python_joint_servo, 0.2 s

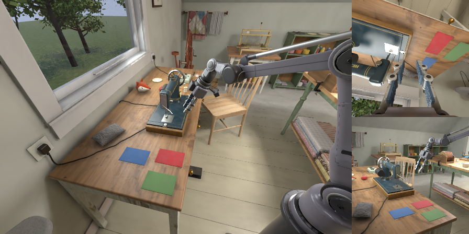R joints 1 26 115 19 73 -64, 569 62 225, 31 30 -90, -85 52 -11, 30. Camera 73 434 640, 67 -42 -61, -53 -85 0
arm.servo_j([0.019, 0.450, 2.009, 0.330, 1.266, -1.121])
arm.gripper.move(0.030)

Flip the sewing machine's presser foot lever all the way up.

arm.servo_j([0.047, 0.529, 2.057, 0.403, 1.198, -1.041])
